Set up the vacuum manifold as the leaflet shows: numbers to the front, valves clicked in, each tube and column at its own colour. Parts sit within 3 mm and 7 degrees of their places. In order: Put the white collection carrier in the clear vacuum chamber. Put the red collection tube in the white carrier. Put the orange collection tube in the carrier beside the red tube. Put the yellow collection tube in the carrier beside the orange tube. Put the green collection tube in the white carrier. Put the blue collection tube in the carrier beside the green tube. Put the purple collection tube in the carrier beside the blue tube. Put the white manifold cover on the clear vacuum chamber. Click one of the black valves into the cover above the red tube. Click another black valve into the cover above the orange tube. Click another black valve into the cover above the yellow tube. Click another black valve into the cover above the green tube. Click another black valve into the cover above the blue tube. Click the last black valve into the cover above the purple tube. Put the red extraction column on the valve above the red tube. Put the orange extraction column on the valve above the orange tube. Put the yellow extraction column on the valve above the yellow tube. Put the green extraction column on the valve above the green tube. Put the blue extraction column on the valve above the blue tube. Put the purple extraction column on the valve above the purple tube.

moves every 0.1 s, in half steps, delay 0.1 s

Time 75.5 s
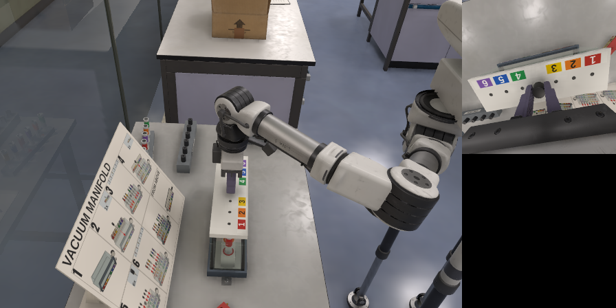C540 R506666418499600499497499400021e580621366

R499516497
R500512500
R500510500
hold
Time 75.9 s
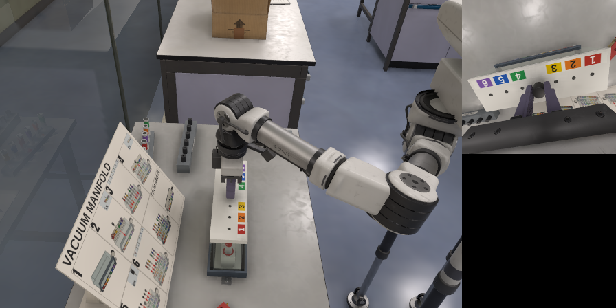C540 R505670417499600499498499400021e580623366

hold
R500500500500500500500
hold
hold
R500500500500500500513
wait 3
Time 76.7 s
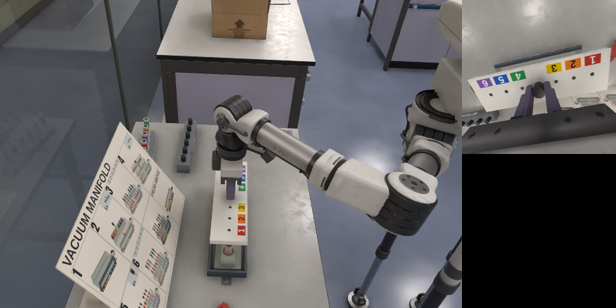C540 R506671417500600499498499400021e580623366

hold
hold
hold
hold
R500490500
